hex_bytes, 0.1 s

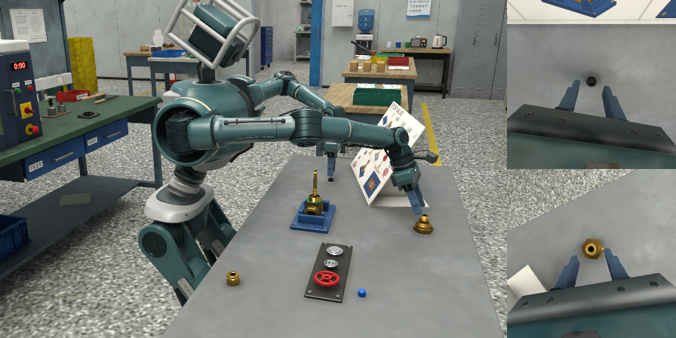R 469 543 1244, 36 91 -19, -44 -1 -90, 48. L 283 574 1650, -1 100 0, -28 0 -96, 42. Base. Camera 1434, 0 32 95, 100 1 0

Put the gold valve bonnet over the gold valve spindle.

80480486380B8007E99058008008008008008009E6800800800
